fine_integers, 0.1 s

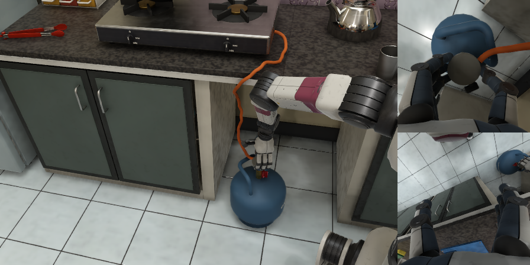R 455 69 932, 0 0 -100, 0 100 0, 126, tips 0 -75 145, 23 74 147, 0 74 147, -23 74 147. L 472 621 350, -5 9 -100, 73 68 2, 57, tips 0 38 145, 23 -28 147, 0 -36 147, -23 -29 146. Camera -555 130 1527, 59 46 -66, 58 -81 -6
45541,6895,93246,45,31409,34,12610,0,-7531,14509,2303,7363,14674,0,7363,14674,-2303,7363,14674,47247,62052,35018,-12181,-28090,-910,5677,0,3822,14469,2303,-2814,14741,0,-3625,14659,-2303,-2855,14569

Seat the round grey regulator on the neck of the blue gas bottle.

45533,6858,93259,57,31422,43,12610,0,-7528,14510,2303,7360,14675,0,7360,14675,-2303,7360,14675,47268,61952,35029,-12129,-27257,-1342,4173,0,836,13566,2303,-1063,14157,0,-1971,14340,-2303,-1230,14317
